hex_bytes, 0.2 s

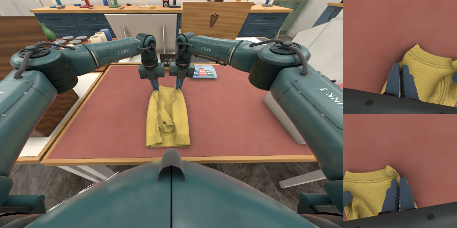R 38 355 500, -9 100 3, 100 9 0, 4. L -80 356 491, 8 100 3, 100 -8 2, 5. Base. Head 0 49. Camera 381, 0 75 66, 100 0 0

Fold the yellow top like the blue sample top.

7877F473681A8697F7F7978381073A7E587A80AFFF800800800800800
